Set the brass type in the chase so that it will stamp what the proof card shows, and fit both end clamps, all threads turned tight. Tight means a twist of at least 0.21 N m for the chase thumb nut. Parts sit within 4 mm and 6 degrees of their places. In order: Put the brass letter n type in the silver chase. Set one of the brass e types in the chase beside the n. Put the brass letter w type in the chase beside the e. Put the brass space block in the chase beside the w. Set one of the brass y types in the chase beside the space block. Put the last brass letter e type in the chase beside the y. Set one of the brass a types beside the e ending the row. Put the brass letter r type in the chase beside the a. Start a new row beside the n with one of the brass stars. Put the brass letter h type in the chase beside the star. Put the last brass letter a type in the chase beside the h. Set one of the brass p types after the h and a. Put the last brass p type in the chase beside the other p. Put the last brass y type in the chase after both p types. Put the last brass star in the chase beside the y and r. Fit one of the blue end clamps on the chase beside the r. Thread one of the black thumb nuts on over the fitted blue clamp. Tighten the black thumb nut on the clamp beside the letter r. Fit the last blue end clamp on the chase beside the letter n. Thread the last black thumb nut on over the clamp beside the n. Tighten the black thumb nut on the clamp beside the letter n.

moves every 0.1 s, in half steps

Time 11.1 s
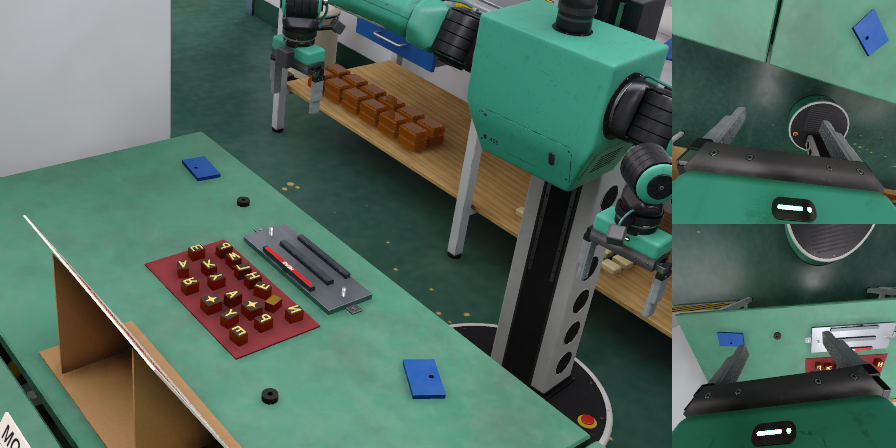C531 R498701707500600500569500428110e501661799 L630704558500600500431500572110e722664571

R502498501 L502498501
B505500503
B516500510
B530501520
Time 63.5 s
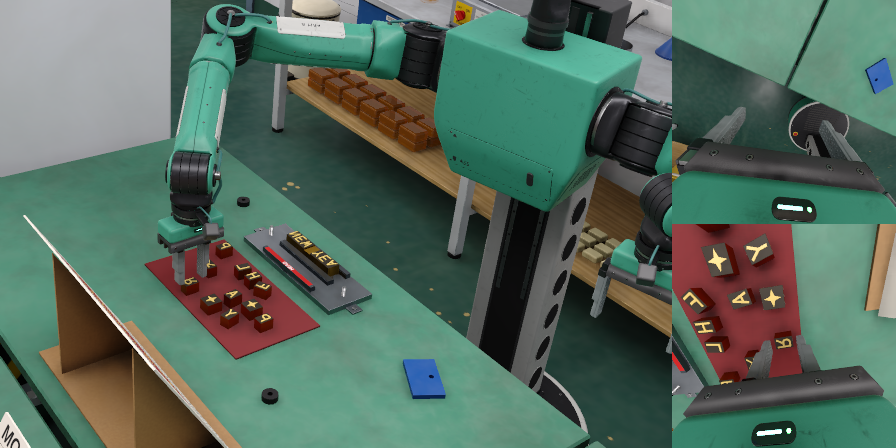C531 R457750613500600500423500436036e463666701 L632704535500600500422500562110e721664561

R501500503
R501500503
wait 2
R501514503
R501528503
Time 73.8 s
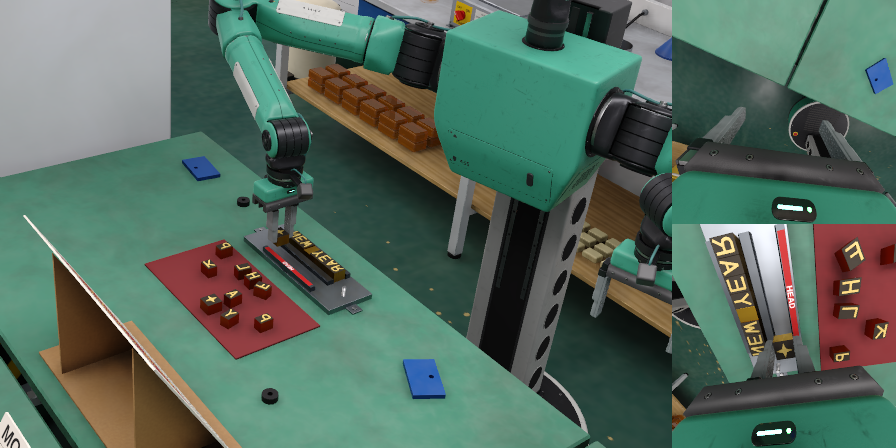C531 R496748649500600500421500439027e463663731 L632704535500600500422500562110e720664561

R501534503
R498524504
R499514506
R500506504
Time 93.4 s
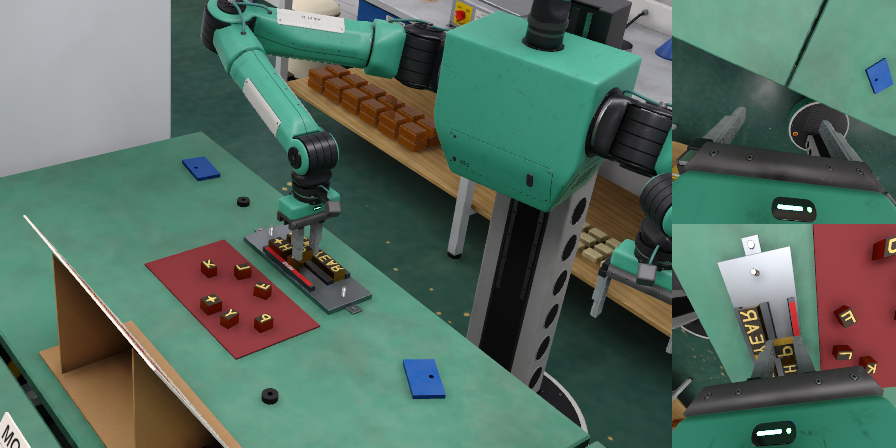C531 R509747633500600500421500439027e463663709 L632704535500600500422500562110e720664561

hold
hold
R501516503
R501532503
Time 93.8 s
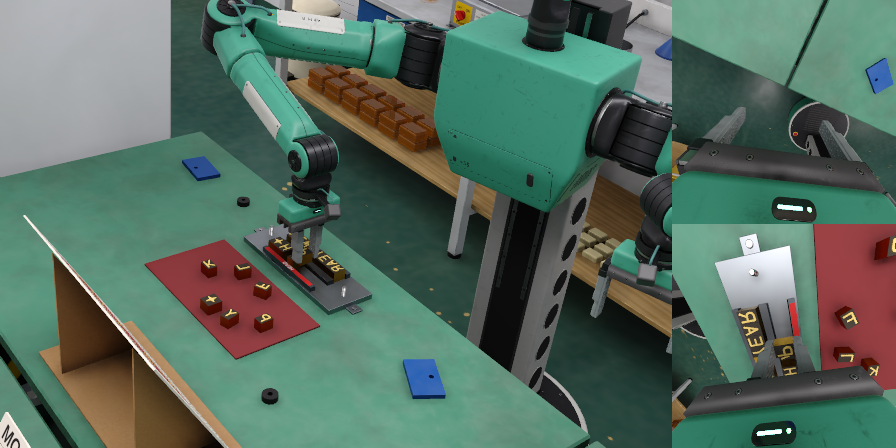C531 R509749633500600500421500439027e463664708 L632704535500600500422500562110e720664561

R498532504
R497524505
R490514515
R484506524
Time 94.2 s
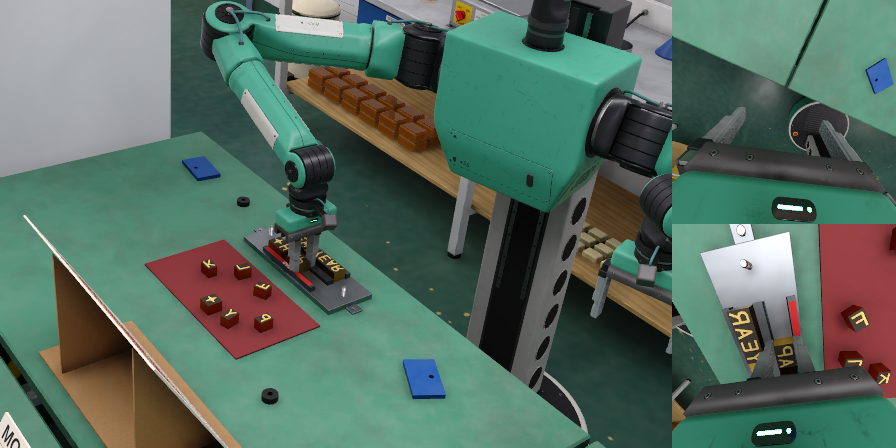C531 R508754635500600500421500439027e463667709 L632704535500600500422500562110e720664561

R488500521
R492500512
hold
R499502502
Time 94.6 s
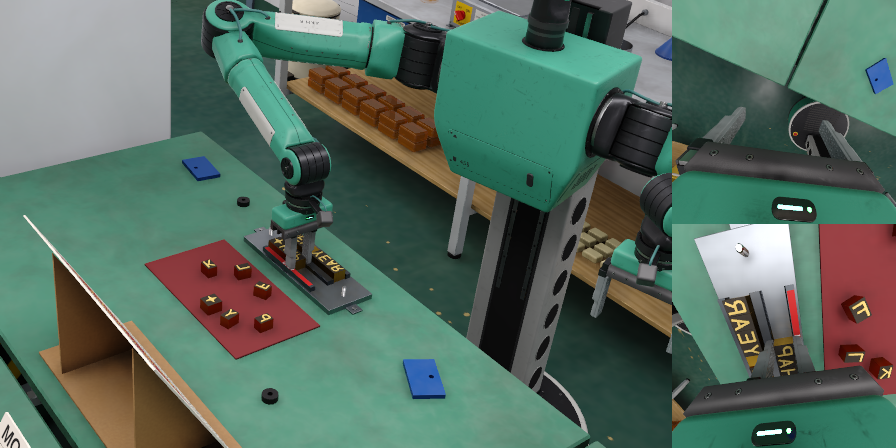C531 R506754636500600500421500439027e462667712 L632704535500600500422500562110e720664561

hold
R501502503500500500510
R501502503500500500509
hold
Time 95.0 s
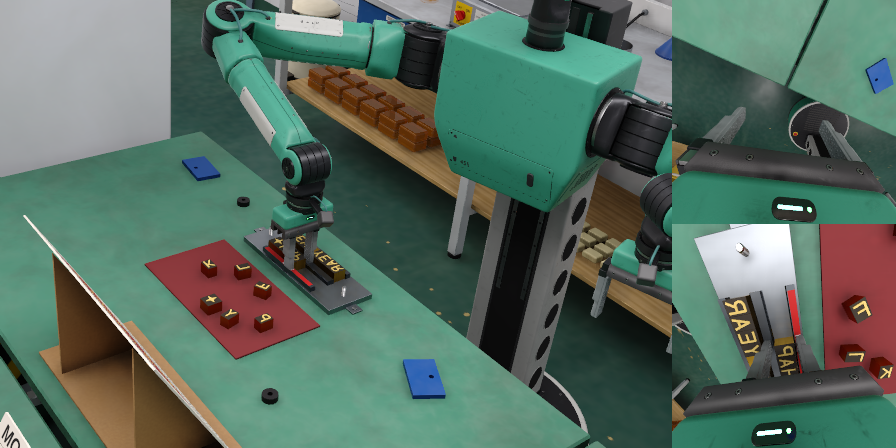C531 R506754637500600500421500439036e462667712 L632704535500600500422500562110e720664561

hold
R499498502
R499482502
R500464500498506499500
R497466488498536499500e502484496
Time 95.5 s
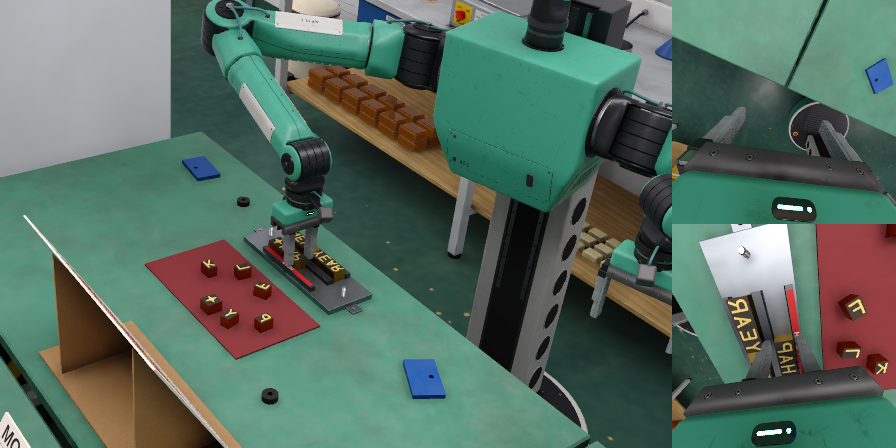C531 R506751636500600500420500441036e462666713 L632704535500600500422500562110e720664561

R492482474500570500500e502488477
R487494456502594501500e502496459
R483496443500608500500e504502455
R480498440500612500500e505504452
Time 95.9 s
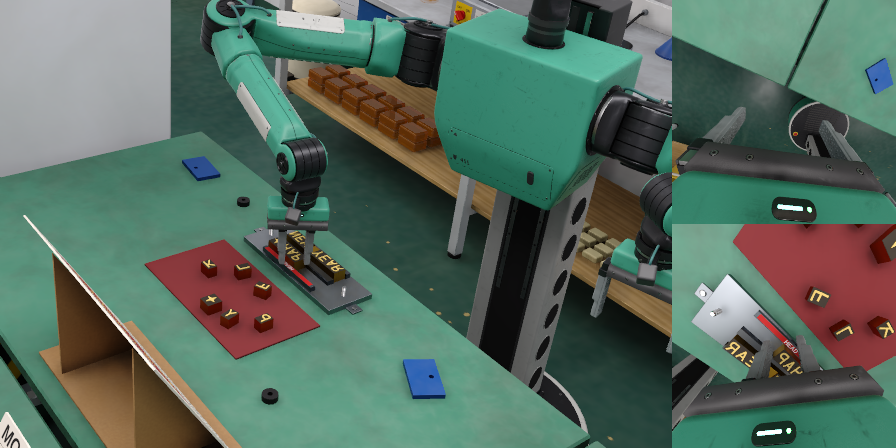C531 R503748627500600500400500502036e463664706 L632704535500600500422500562110e720664561

R480498440500612500500e507504452
R481498438500614500500e509500449
R481500438500614500500e510506447
R481498438500612500500e511502450
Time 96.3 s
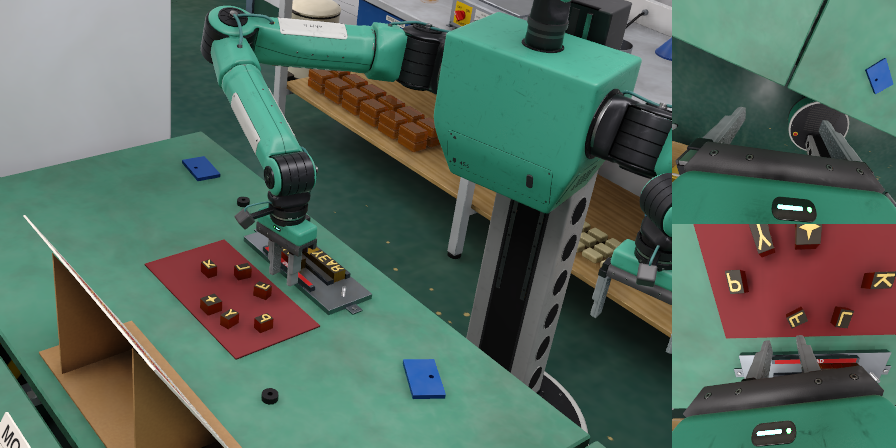C531 R499748613500600500436500576036e465665695 L632704535500600500422500562110e720664561

R480500440500612500500
R480500440500614500500
R482498440500614500500
R484502446500612500500e517502450
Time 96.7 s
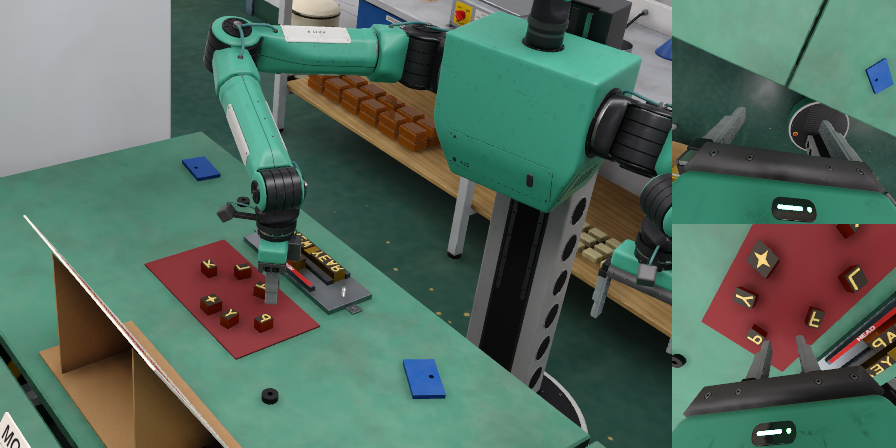C531 R495748600500600500515500599036e468666685 L632704535500600500422500562110e720664561

R484504450499610502500
R487506463499592502500
R493508477500568500500
R496506489500538500500
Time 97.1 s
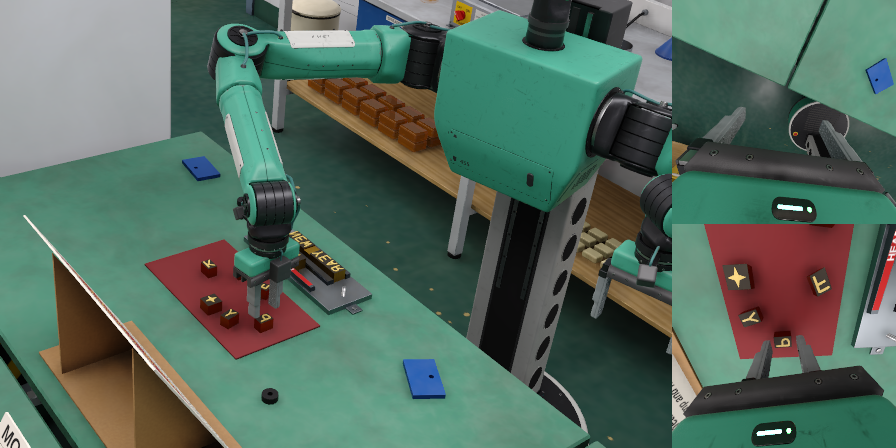C531 R492750591500600500574500567036e471667677 L632704535500600500422500562110e721664561

R498504499
R499502502
R501502503
hold
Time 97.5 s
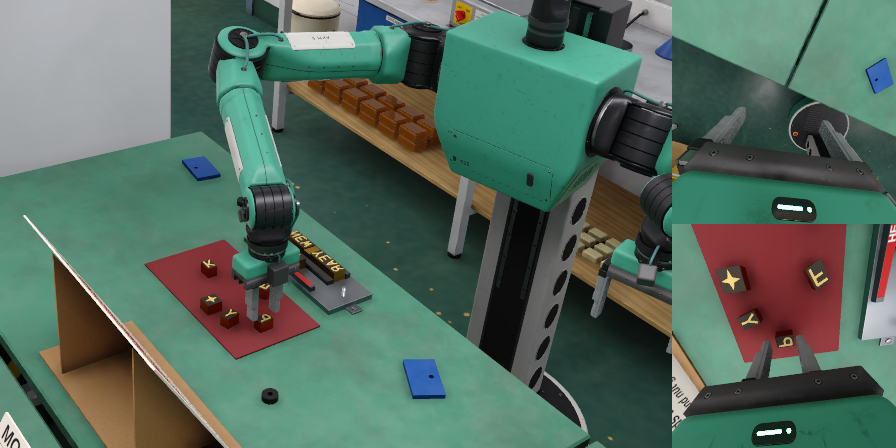C531 R492751590500600500578500563036e471667677 L632704535500600500422500562110e721664561

hold
hold
R497514505
R497526505
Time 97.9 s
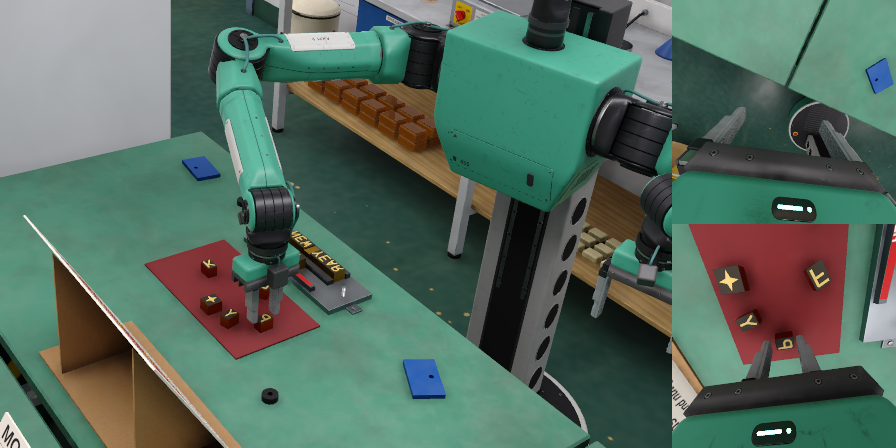C531 R492752590500600500578500563036e471668677 L632704535500600500422500562110e721664561

R497524505
R499514502498500499464
R501506503
hold
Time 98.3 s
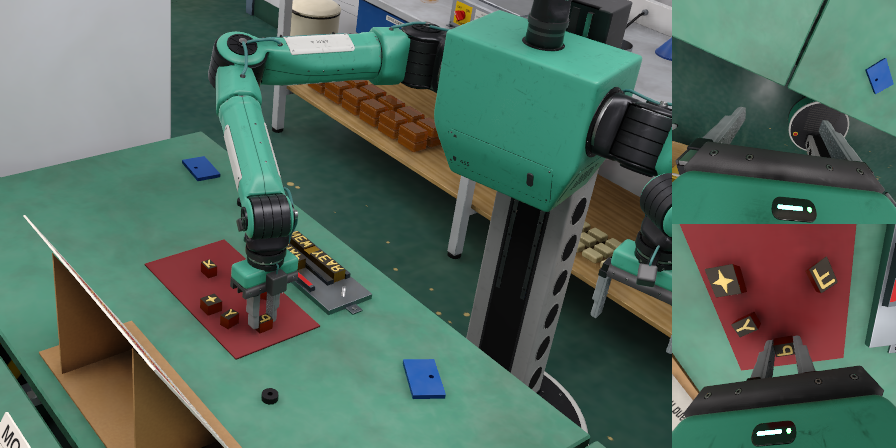C531 R492756591500600500578500563027e471670677 L632704535500600500422500562110e721664561

hold
R500496504
R498472504
R500446504500494500500
R507444514500464500500
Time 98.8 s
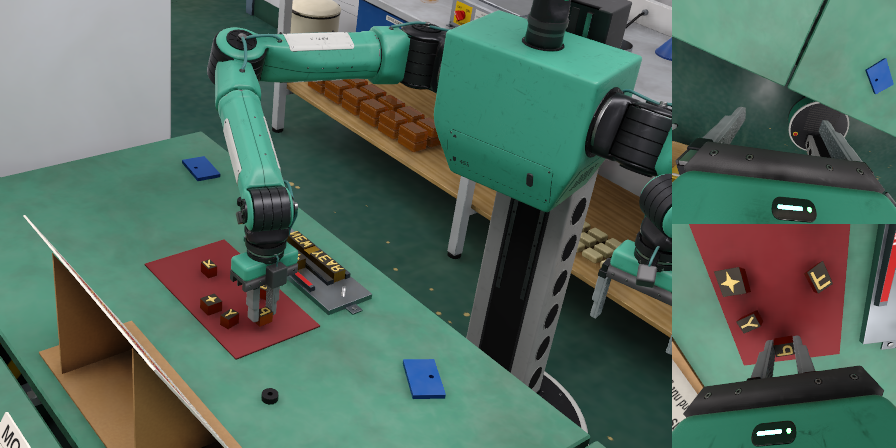C531 R492750591500600500576500564027e470667678 L632704535500600500422500562110e721664561

R512458526500430500500e494480517
R516476541500408500500e490484531
R521488554499394502500e487492536
R525494560500388500500e486502540
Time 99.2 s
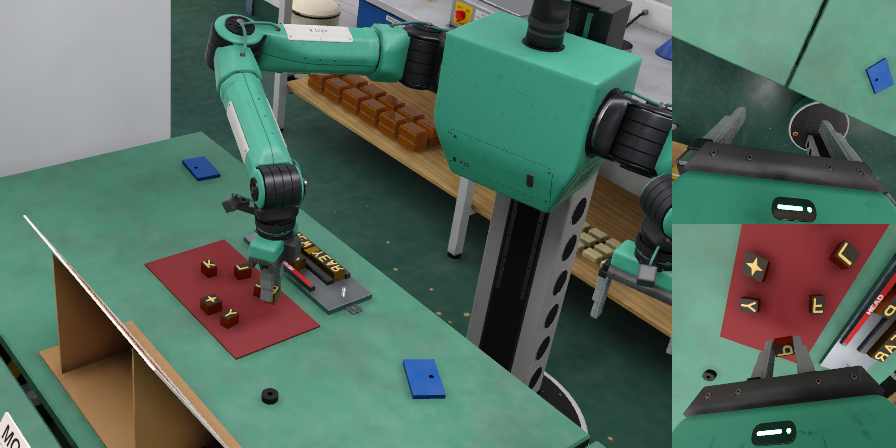C531 R495745599499600500522500597027e468664685 L632704535500600500422500562110e721664561

R525494559500386500500e487498542
R525500560500386500500e489504537
R525500560500386500500e489500541
R524496558498388499500e492500536
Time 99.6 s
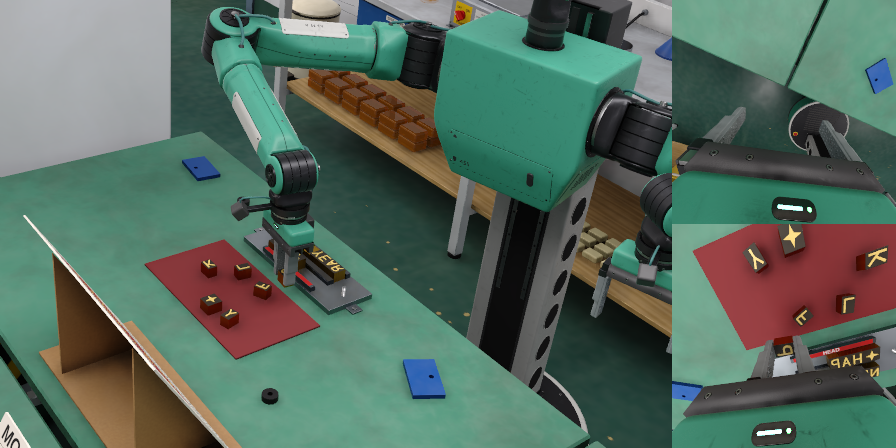C531 R501744611499600500441500581027e465663694 L632704535500600500422500562110e720664561

R525498559500388500500e491502538
R525496559500388500500e492502536
R525500559500386500500e494500537
R522498552500386500500e496496531
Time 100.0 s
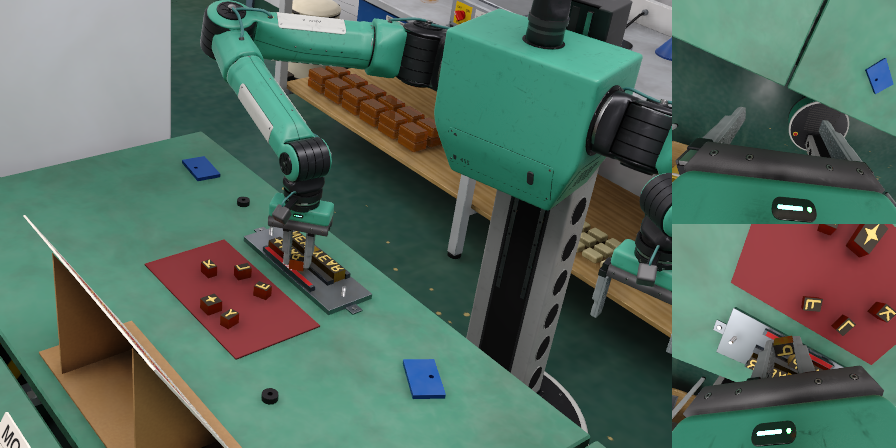C531 R505744622500600500402500520027e463663702 L632704535500600500422500562110e721664561

R520500547500388500500e497500530
R515504538500408500500e497500521
R512508526500432500500
R505506513500462500500
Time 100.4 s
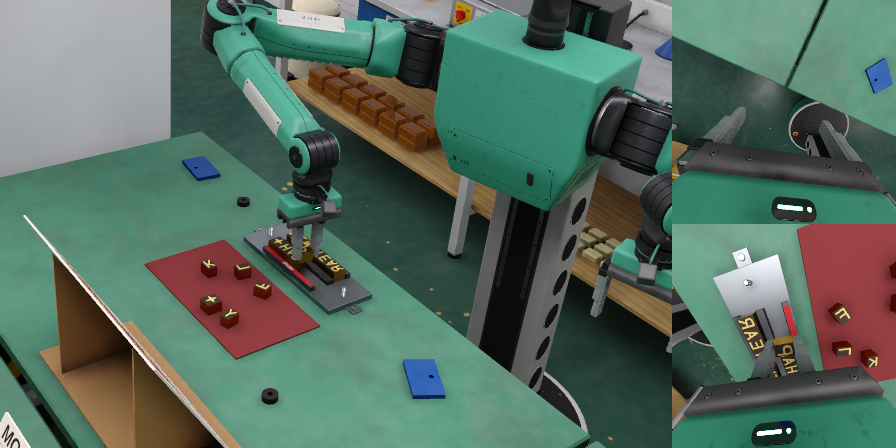C531 R509745631499600500417499444027e463663707 L632704535500600500422500562110e720664561

R502506505
R501502503
hold
hold
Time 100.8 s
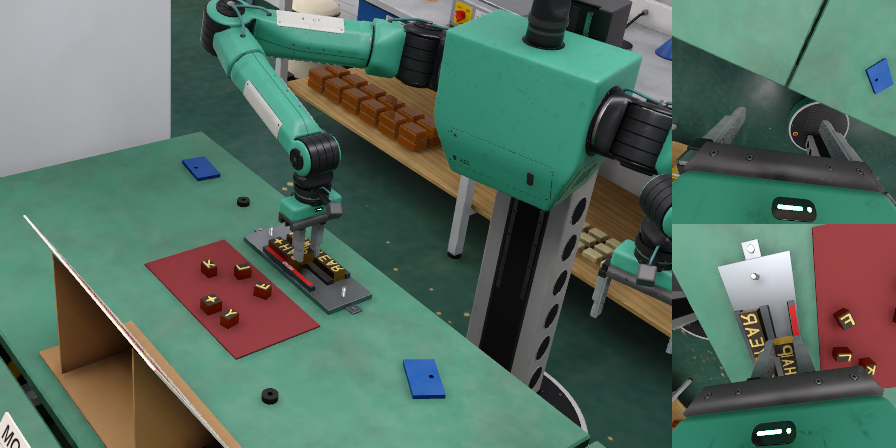C531 R510747632500600500420500439027e463664708 L632704535500600500422500562110e720664561

hold
R499500502
hold
hold
hold
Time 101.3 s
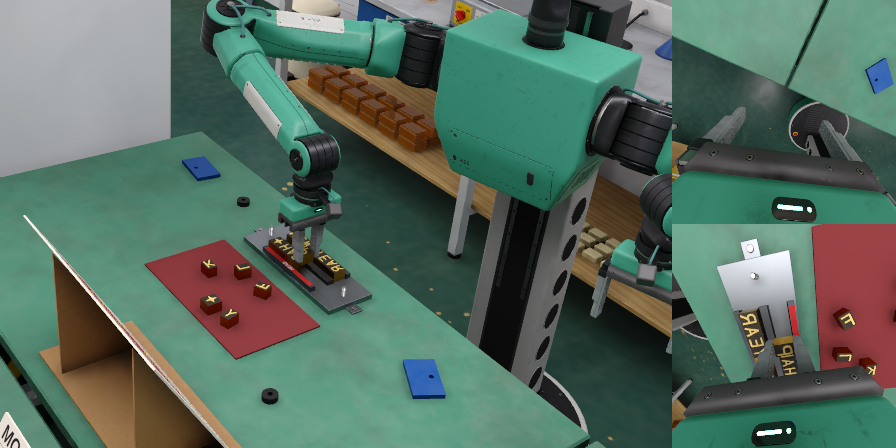C531 R510747632500600500420500439027e463664708 L632704535500600500422500562110e720664561

R501514503
R500530504
R497532505
R497524505
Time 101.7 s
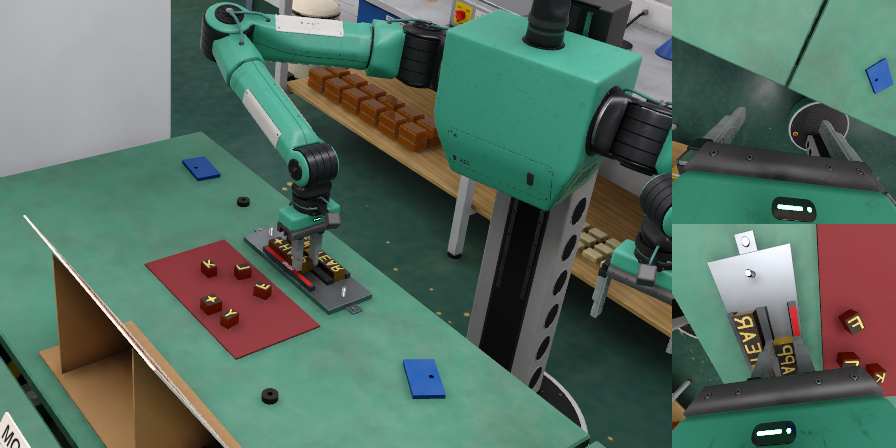C531 R509753632500600500420500439027e463667707 L632704535500600500422500562110e721664561

R497514505
R498506504
R498502504
R498504504500500500510
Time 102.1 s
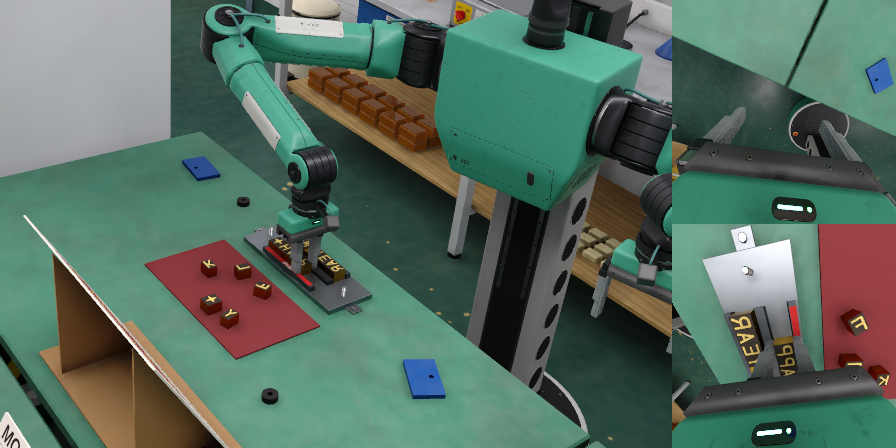C531 R509754633500600500420499439027e463668707 L632704535500600500422500562110e721664561

R498504504500500500509
R500502504
hold
R501498503
R501482503
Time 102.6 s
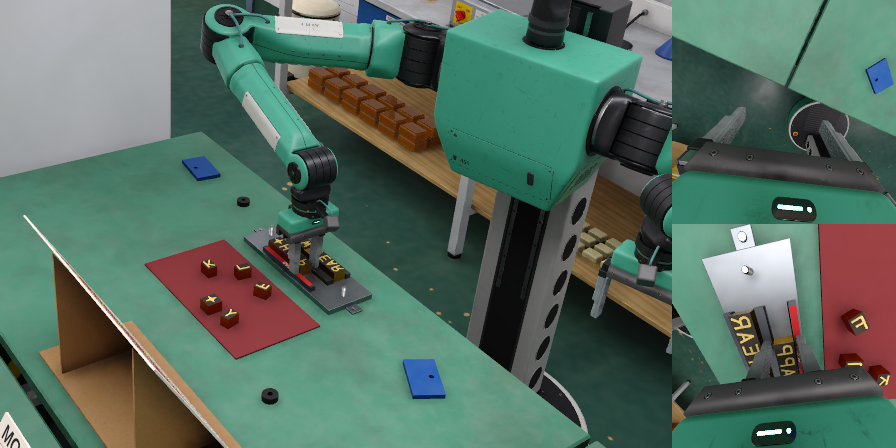C531 R509754633500600500420500439036e463668707 L632704535500600500422500562110e720664561

R497462501500506500500
R489466490500534500500e501482498
R482482478500564500500e503490488 Le497502496
R470494461501586498500e503502479
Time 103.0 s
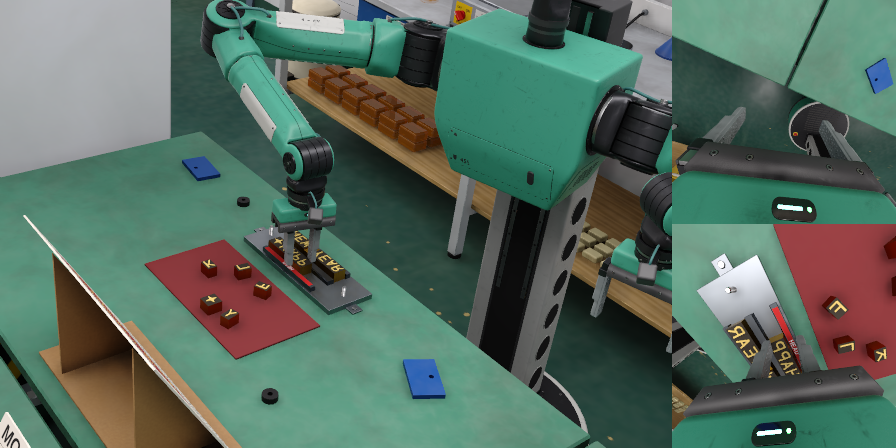C531 R506748629500600500405500469036e463665707 L632704535500600500422500562110e720664561

R460496450501598498500e503504475
R455496445500602500500e504498469
R457498446500604500500
R457500446500604500500
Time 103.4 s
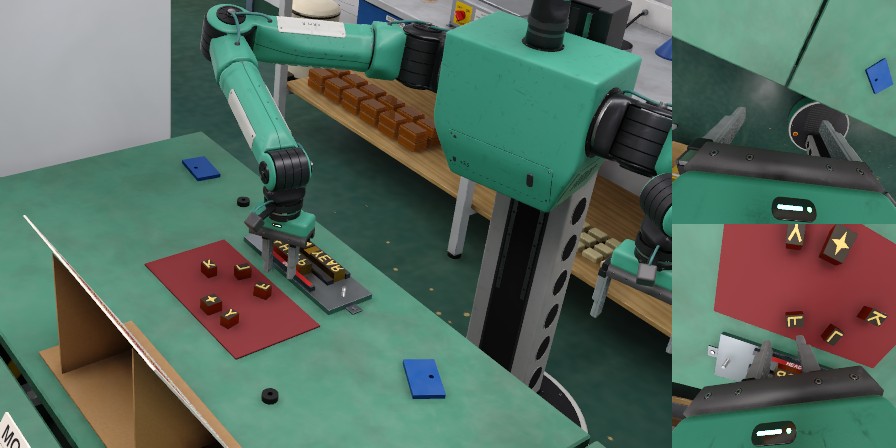C531 R497748617501600500410501544036e464665701 L632704535500600500422500562110e720664561

R455500445500604500500
R456498444499604502500e508502460
R456498444499604502500e511500454
R455498445500604500500e512504452
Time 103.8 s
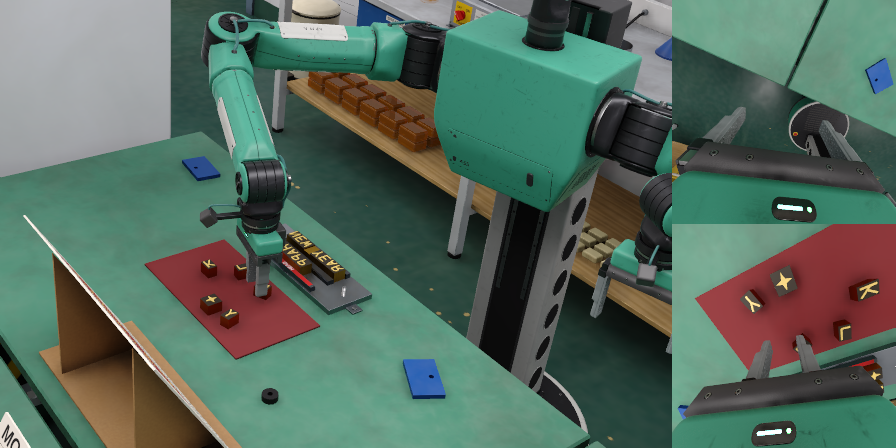C531 R488748606500600500459500591036e465666693 L632704535500600500422500562110e720664561

R456500448500604500500e512504455
R459502452500604500500
R465506457500600500500
R473506467500584500500
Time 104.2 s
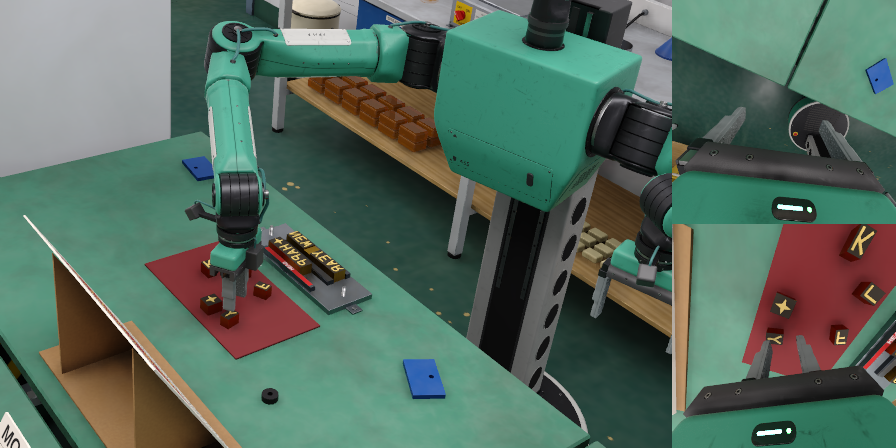C531 R479749594501600500542500591036e468668684 L632704535500600500422500562110e721664561

R481508480499564502500
R491506491499534502500
R498504499500510500500
R501502503
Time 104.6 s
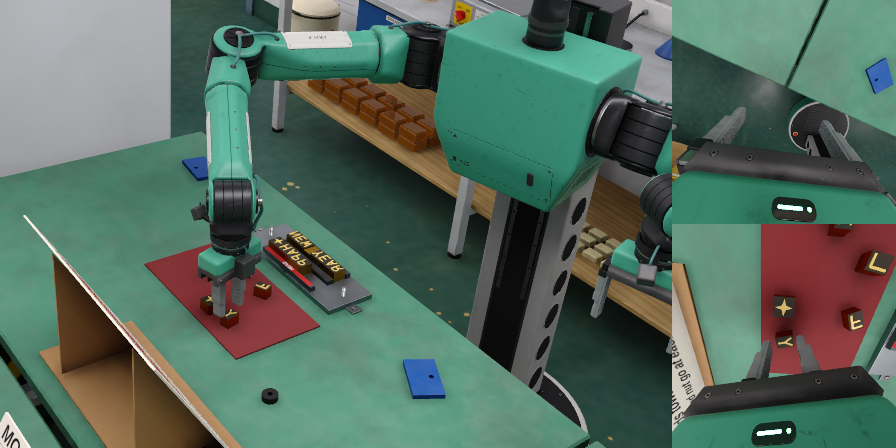C531 R477750592500600500561500580036e469669681 L632704535500600500422500562110e721664561

R501502503500500500500
hold
hold
hold
R499514502
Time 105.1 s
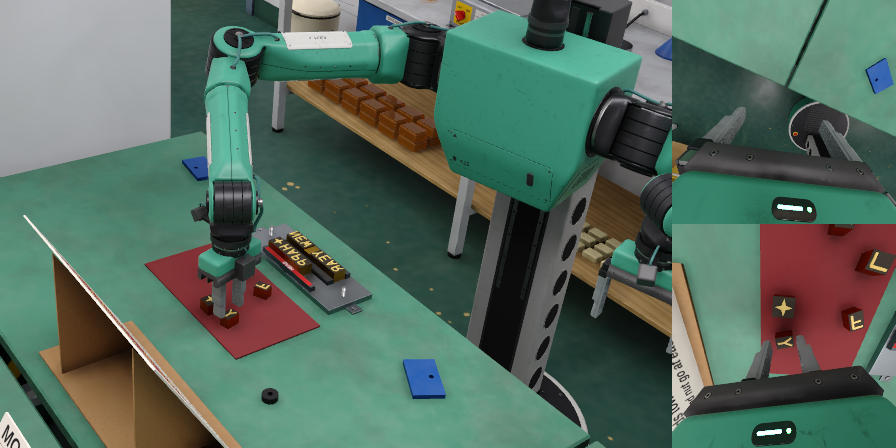C531 R477751592500600500561500580036e469669681 L632704535500600500422500562110e721664561

R498530504
R498528504
R499514502500500500464
hold
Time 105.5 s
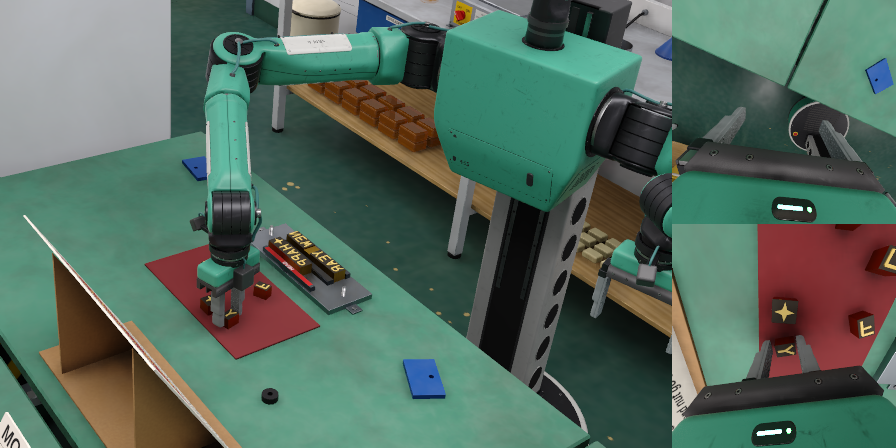C531 R477756592500600500561500580028e469672680 L632704535500600500422500562110e721664561

hold
hold
R501494503
R501472503
R500446504497494501500
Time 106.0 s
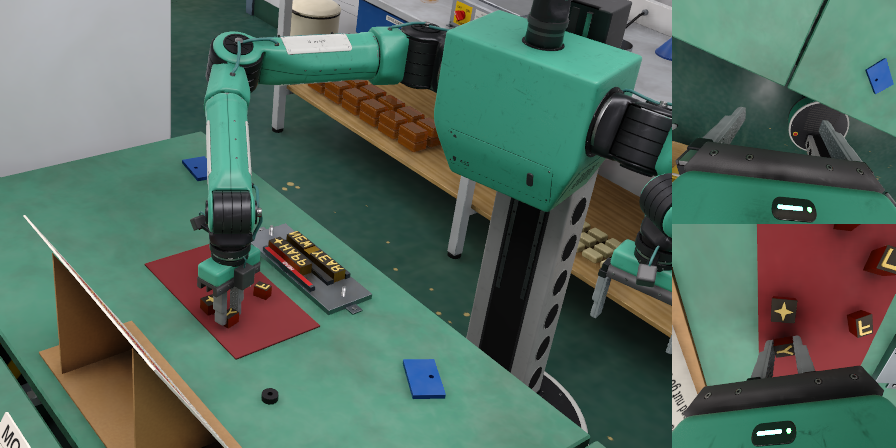C531 R477754592500600500561500580027e469671680 L632704535500600500422500562110e721664561

R509444513497466501500
R522458524500436500500e495480515
R536476537500414500500e492484525
R546488548500402500500e491492529
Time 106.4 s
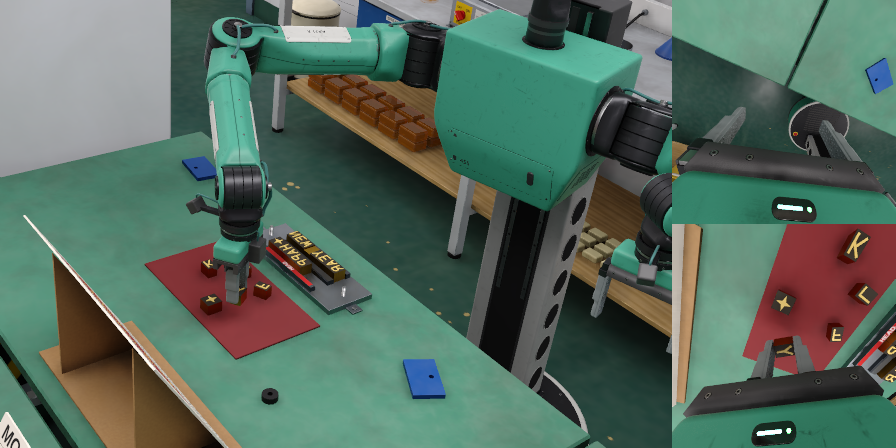C531 R481745596500600499522501597027e467666686 L632704535500600500422500562110e721664561

R549496554500398500500e490496535
R548494552500396500500
R550498553500394500500
R551498551500396500500
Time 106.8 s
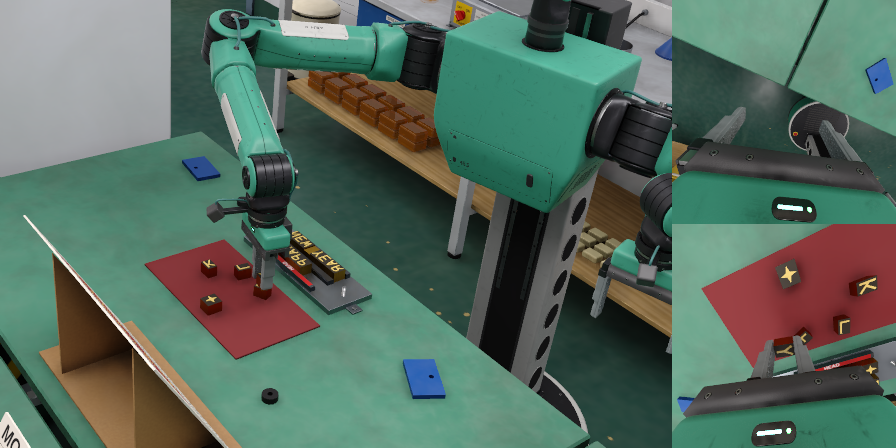C531 R492745607500600500447500585027e465665693 L632704535500600500422500562110e720665561

R551498551500396500500e494496526
R550498553500396500500e495494524
R550498553500396500500e495496524
R548498552500396500500e495500520
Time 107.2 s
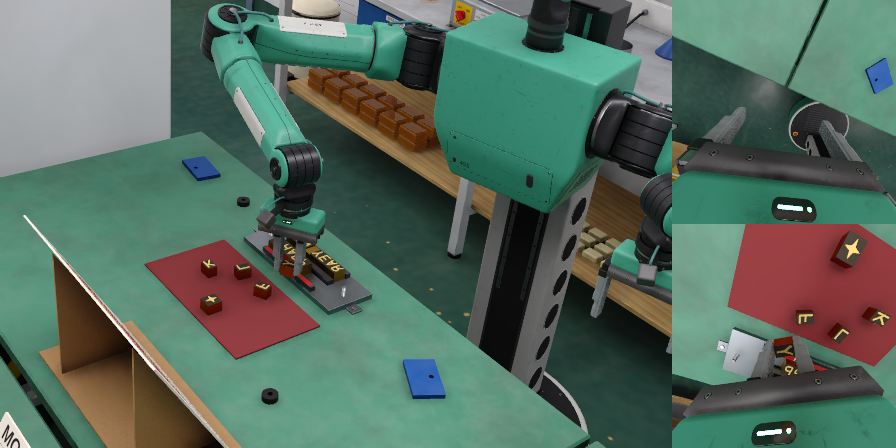C531 R502745617499600499405500532027e464664699 L632704535500600500422500562110e720665561

R546498548501396498500e497500516
R540500541500400500500e498498510
R531504532500416500500
R521506521500436500500
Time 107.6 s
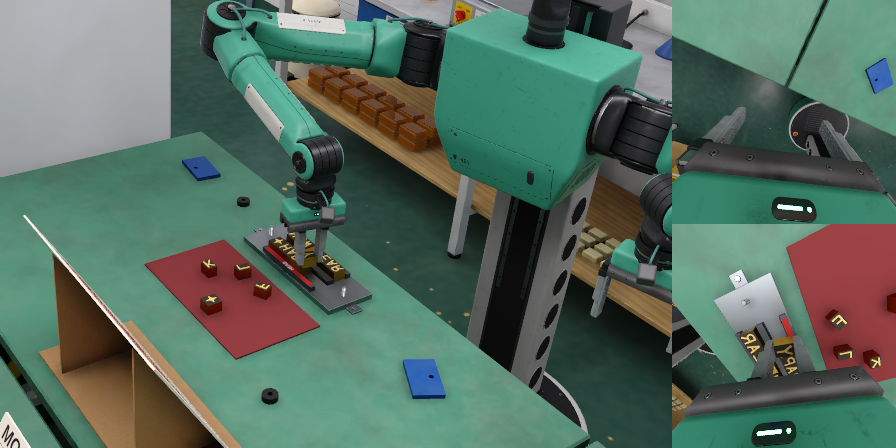C531 R511745627499600500412499452027e463664702 L632704535500600500422500562110e721663561

R512508512501466498500
R504504506500488500500
R499502502
hold
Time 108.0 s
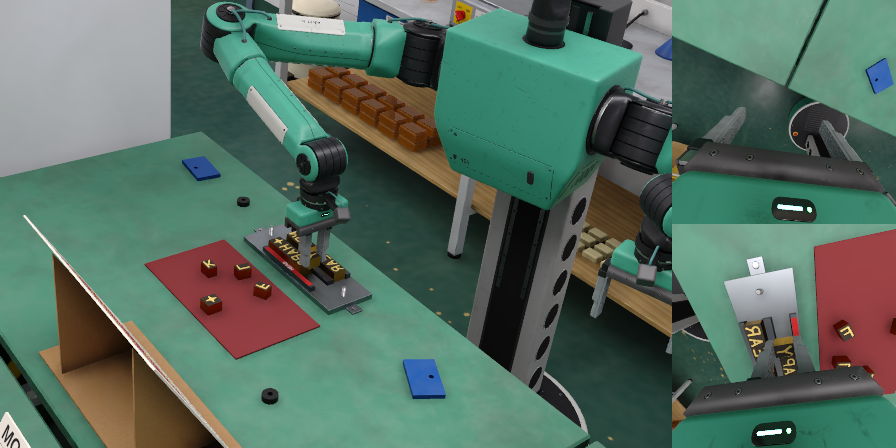C531 R513747628500600500421500439027e463665702 L632704535500600500422500562110e721663561

R501500503
hold
hold
hold
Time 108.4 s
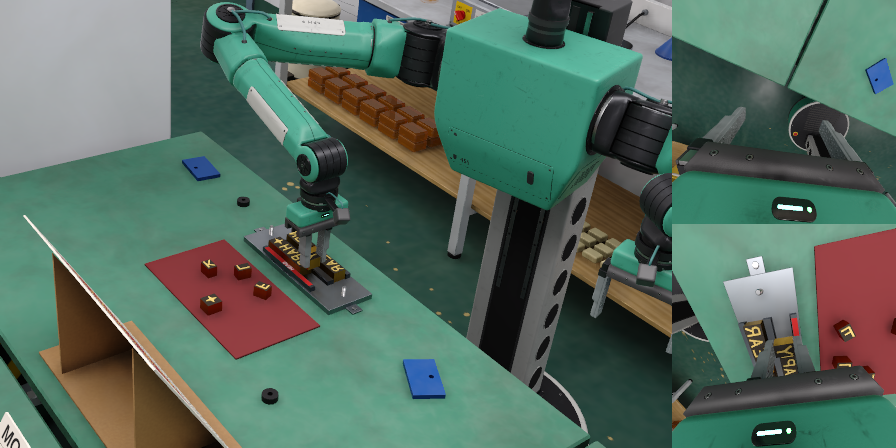C531 R513747628500600500421500439027e463665702 L632704535500600500422500562110e721663561

R501514503
R500530504
R497532505
R497524505
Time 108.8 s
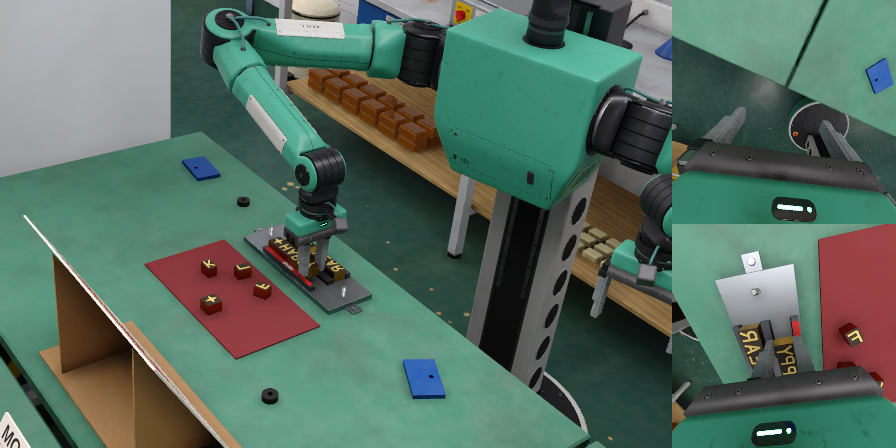C531 R512753628500600500421500439027e463668702 L632704535500600500422500562110e721663561

R499514506
R499508506
hold
R498504504501502498510
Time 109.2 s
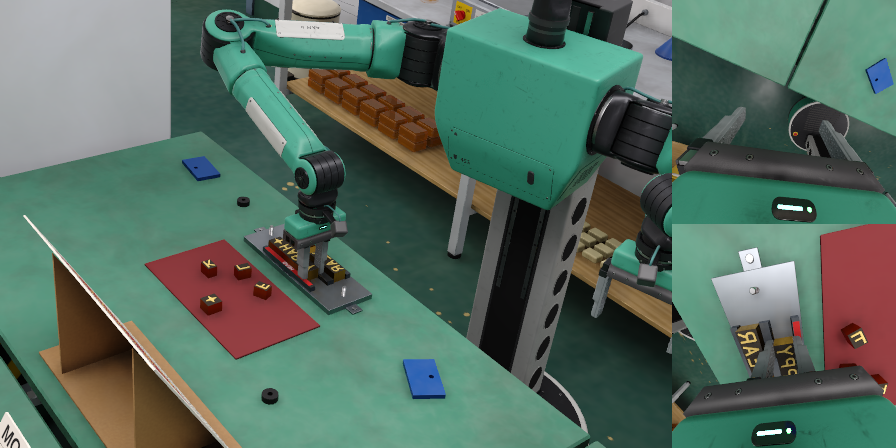C531 R512754629500600500421500439030e463669702 L632704535500600500422500562110e721663561

R498504504500502500509
R499500502
R501482503
R496462500500494500500
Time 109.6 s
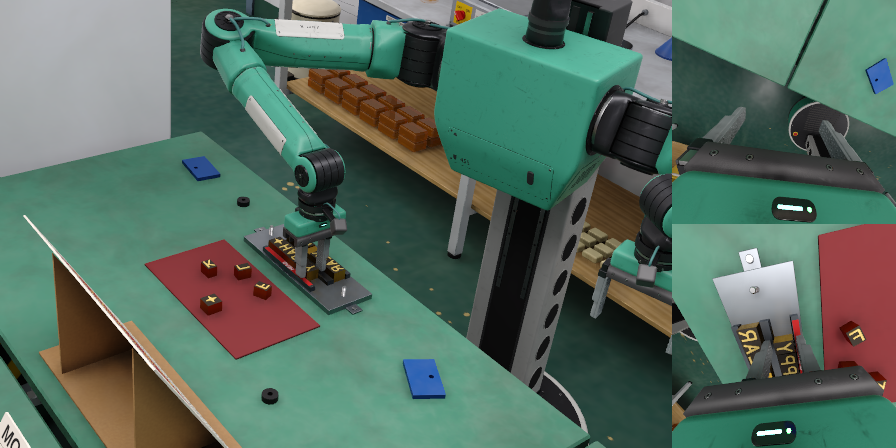C531 R512752629500600500421500439036e463668702 L632704535500600500422500562110e721663561

R477464489500468500500e500474504
R453482473500440500500
R423494452500420500500
R399498439500408500500
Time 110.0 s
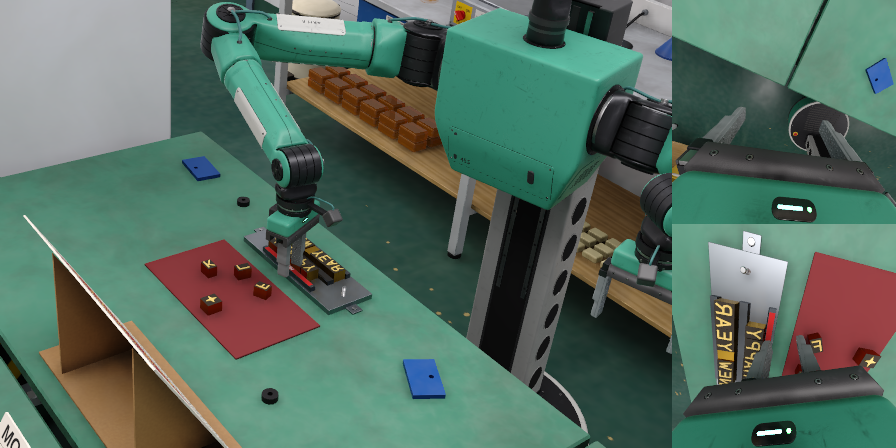C531 R499748621500600500457500410036e463665703 L632704535500600500422500562110e721663561

R390500433500404500500
R390500433497402501500
R397500438497402501500
R410504446499404502500
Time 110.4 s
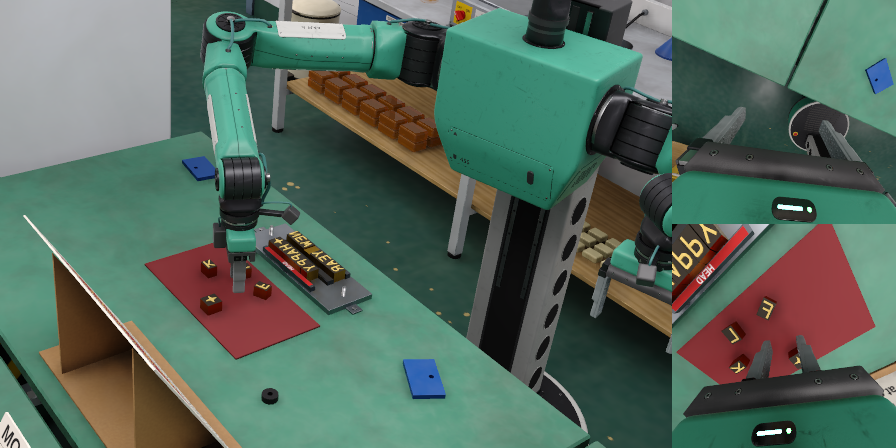C531 R477748606501600500528500404036e464668697 L632704535500600500422500562110e721663561

R433508459499420502500e509510462
R457510473497442501500
R477506487497468501500
R493502497499488502500
